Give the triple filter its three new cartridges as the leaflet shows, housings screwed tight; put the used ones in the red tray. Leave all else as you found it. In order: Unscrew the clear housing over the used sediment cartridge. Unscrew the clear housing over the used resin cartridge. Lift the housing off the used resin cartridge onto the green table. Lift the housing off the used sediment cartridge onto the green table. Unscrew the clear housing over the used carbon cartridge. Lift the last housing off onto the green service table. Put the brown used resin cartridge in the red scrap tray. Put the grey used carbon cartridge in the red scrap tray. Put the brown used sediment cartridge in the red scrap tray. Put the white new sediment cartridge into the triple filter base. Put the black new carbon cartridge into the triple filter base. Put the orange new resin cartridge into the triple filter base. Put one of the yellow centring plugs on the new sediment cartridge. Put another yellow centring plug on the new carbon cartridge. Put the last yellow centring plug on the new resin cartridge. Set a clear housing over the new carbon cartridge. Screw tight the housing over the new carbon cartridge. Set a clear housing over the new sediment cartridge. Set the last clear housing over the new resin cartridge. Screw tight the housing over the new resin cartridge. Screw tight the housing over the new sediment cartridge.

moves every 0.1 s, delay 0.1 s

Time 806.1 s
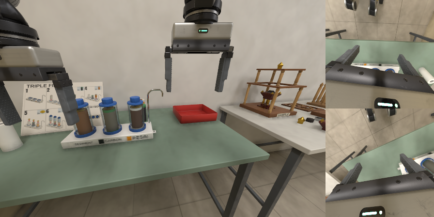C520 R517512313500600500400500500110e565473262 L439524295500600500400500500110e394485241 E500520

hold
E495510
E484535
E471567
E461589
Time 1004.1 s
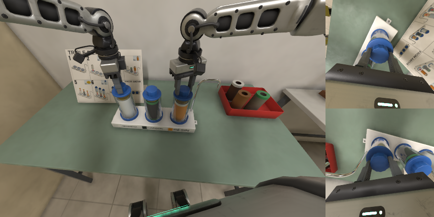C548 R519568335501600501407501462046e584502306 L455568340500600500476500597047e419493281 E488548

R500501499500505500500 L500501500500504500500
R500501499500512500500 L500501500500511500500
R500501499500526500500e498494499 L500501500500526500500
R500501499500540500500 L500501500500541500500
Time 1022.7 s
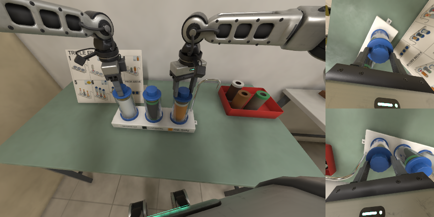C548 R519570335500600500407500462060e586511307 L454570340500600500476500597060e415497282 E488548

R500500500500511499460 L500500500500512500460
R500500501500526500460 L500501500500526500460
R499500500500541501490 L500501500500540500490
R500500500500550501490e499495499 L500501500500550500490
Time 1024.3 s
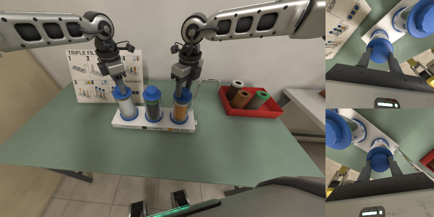C548 R519570335499600500586501550046e584502306 L455570340500600500537500407047e410509283 E488548

R501500497500558499500e497491498 L498501499500558500500e499503500
R500500497499558499500 L498501499500558500500
R500500497499557500500 L498501500500557500500
R500500497499554500500e496491498 L498501500500554500500
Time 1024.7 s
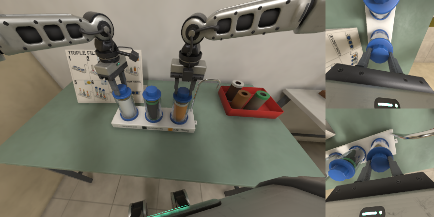C548 R519570335500600501594501466046e583499305 L455570340500600500452500412047e409511283 E488548

R499500497499550500500 L498501500500550500500
R499500497499544500500 L498501500500543500500
R499500497499538500500 L499501500500537500500
R499500498499533500500 L499501500500532500500
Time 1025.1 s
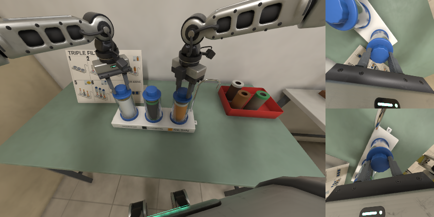C548 R519570335500600501554501416047e582496304 L455570340500600500408500460047e409513284 E488548

R499500499499529500500 L499501500500528500500
R501500499499521500500 L499501500500519500500
R501500499500515500500 L499501500500511500500
L499501499500507500500
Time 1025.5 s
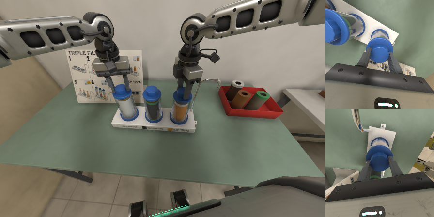C548 R519570335500600500529500404047e582495304 L455570340500600500401500486047e409514284 E488548

hold
hold
L500500500500500500500
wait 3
R501500499499504500533 L500500500500500500534
hold
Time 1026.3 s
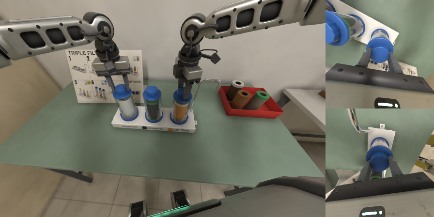C548 R519570335500600500528500404048e582495304 L455570340500600500401500487048e409514284 E488548

hold
hold
R500498500 L500498499
R500493500 L500493499500502500500
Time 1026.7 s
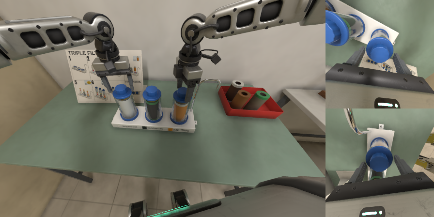C548 R519570335500600500525500403079e582495304 L455570340500600500401500487080e409514284 E488548

R501483500 L499482499500503500500
R502467499501499500500 L498465499500501500500
R508458497500495500500 L492457498500494500500
R523463491500486500500 L480464496500482500500
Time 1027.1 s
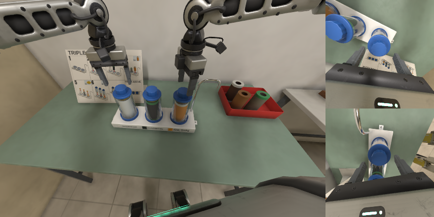C548 R521557334500600500528500404079e584491300 L453557340501600500401501486080e409508283 E488548

R537474486500477500500 L468477494500471500500
R549485483500470500500 L459487492500463500500
R556492480500465499500 L453493491499458500500
R559495478500463499500 L451495491499457500500
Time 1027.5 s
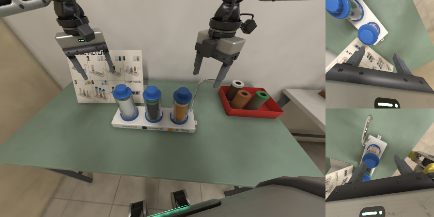C548 R541549327499600501565501424079e603496289 L436550336501600500422501437080e399505275 E488548

R559495479499463499500e542530462 L451496491500457501500e477495478
R558495479499464499500e536533462 L452496491500457501500
R553498481500468499500e528536466 L452496491500457500500
R541504486500475499500e519532474 L452496491500457500500
